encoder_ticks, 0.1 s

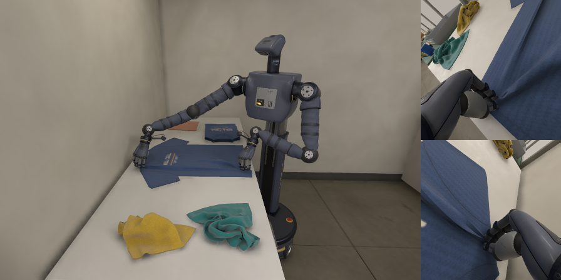R joints 47 39 -23 33 75 -53 -73, 651 -508 817, 12 -16 -98, 82 57 1, 0, tips 15 36 124, 21 52 126, 4 50 127, -12 47 122, -27 49 109. L joints 19 16 -79 120 -15 -100 76, 315 -18 817, 1 0 -100, -100 1 -1, 0, tips 15 -37 125, 22 -52 126, 4 -52 126, -13 -47 122, -28 -49 110. Torso joints 744. Base. Camera 1410 540 1487, -75 -54 -38, -59 81 0
2581,2488,1783,2420,2901,1448,1217,0,15,36,124,21,52,126,4,50,127,-12,47,122,-27,49,109,2269,2235,1144,3414,1880,913,2917,0,15,-37,125,22,-52,126,4,-52,126,-13,-47,122,-28,-49,110,744,0,0,2048

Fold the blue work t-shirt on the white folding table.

2582,2482,1782,2405,2903,1453,1204,0,22,81,98,19,28,113,6,34,117,-12,47,122,-28,49,109,2266,2239,1141,3406,1879,923,2921,0,22,-84,96,18,-24,111,5,-38,118,-12,-47,122,-28,-49,110,756,0,0,2048
